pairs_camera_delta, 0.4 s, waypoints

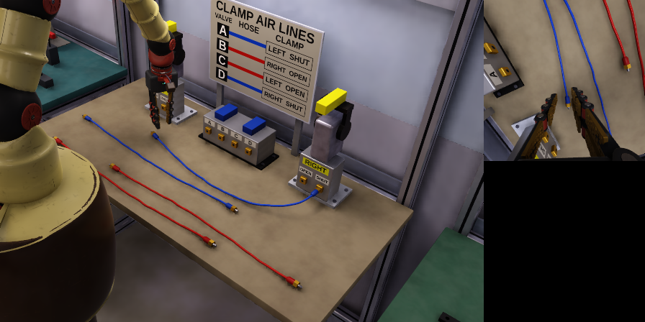R -262 -138 1711, -8 78 62, -87 24 -42, 32. Base. Camera 1901, 5 -79 -60

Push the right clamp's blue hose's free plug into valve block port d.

position x=-43 y=-4 z=+43 rotation rx=-0.5 ry=-4.2 rz=-5.4 | base forward=+0 left=+0 turn_left=+0.0
